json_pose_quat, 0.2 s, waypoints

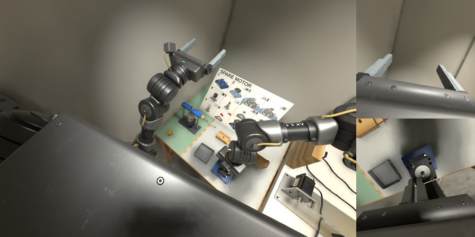R 339 -100 116, 0 0 -100, -44 -90 0, 8. L 544 138 522, 93 -30 20, -32 -95 7, 110. Base. Camera 112 31 770, 48 24 -85, 44 -90 0
{"right": {"position": [0.339, -0.100, 0.116], "rotation": [0.000, -0.975, 0.223, 0.000], "gripper": 0.008}, "left": {"position": [0.544, 0.138, 0.522], "rotation": [0.147, 0.627, -0.073, 0.762], "gripper": 0.110}, "base": [0.000, 0.000, 0.000]}

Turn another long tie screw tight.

{"right": {"rotation": [0.001, -0.956, 0.295, 0.001], "gripper": 0.000}}
